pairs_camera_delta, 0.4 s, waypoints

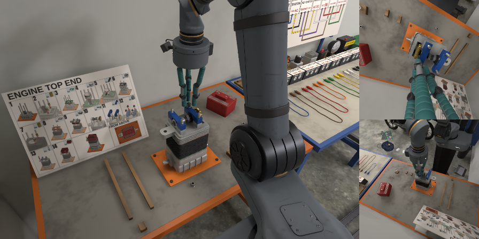R 30 -61 750, -1 76 65, 12 65 -75, 22. Base. Camera 684, 2 -76 -65

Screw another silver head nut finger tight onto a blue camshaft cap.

position x=+1 y=-16 z=-12 | base forward=+0 left=+0 turn_left=+0.0
